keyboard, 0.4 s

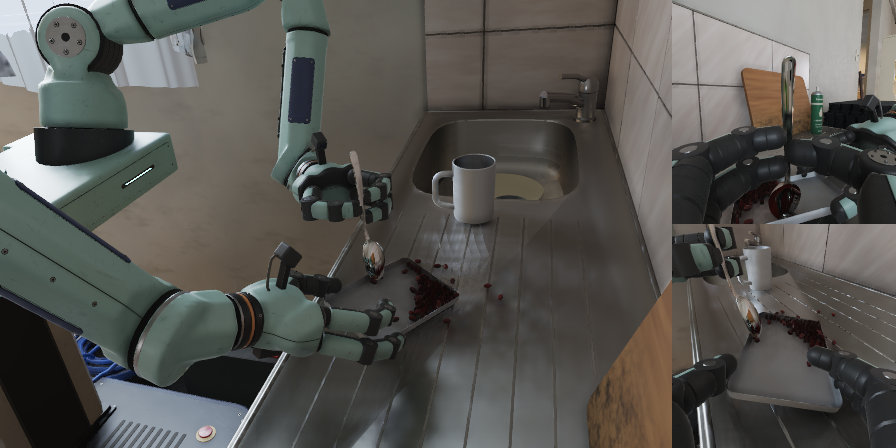R -16 430 579, 67 43 61, 65 7 -76, 86, tips 0 -60 176, 15 32 177, -15 65 178. L 3 341 682, 41 -10 -91, -91 -6 -40, 0, tips 0 12 159, 15 -7 160, -15 -7 160. Camera 469, -5 47 88, 99 11 0

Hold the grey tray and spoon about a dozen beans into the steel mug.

R> x15 L> a1 s1
